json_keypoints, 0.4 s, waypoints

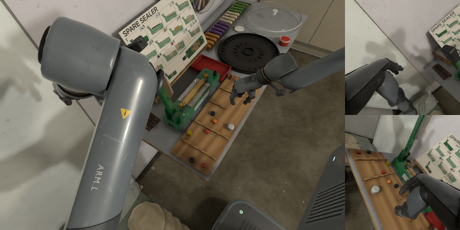R 421 -309 952, 1 0 -100, 85 52 1, 18, tips 17 22 124, 26 70 125, 6 44 75, -13 40 66. L 579 164 1315, 1 0 -100, -100 0 -1, 96, tips 17 13 122, 29 -106 123, 6 -107 125, -18 -107 121. Base. Camera 263 249 1660, 40 -39 -83, -77 -64 -7
{"right": {"points": [419.8, -309.7, 1072.4, 405.0, -319.4, 952.2, 437.7, -299.4, 952.6], "thumb": [17.2, 22.2, 123.8], "index": [25.6, 70.3, 125.0], "middle": [5.6, 43.9, 75.0], "ring": [-13.1, 40.2, 66.5]}, "left": {"points": [577.8, 163.5, 1434.8, 520.5, 163.6, 1314.4, 636.5, 163.8, 1315.1], "thumb": [16.9, 12.7, 122.0], "index": [29.1, -106.0, 123.5], "middle": [5.6, -106.9, 124.6], "ring": [-18.0, -107.0, 121.0]}, "base": [0.0, 0.0, 0.000]}

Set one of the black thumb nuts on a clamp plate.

{"right": {"points": [424.6, -306.6, 1071.4, 411.2, -315.4, 951.3, 439.9, -297.8, 951.5], "thumb": [16.6, 24.9, 123.0], "index": [25.6, 67.4, 124.4], "middle": [5.6, 44.2, 74.5], "ring": [-13.3, 40.6, 66.0]}, "left": {"points": [583.1, 168.5, 1431.7, 525.3, 168.3, 1311.6, 641.3, 168.5, 1311.8]}, "base": [29.5, 2.1, 0.133]}
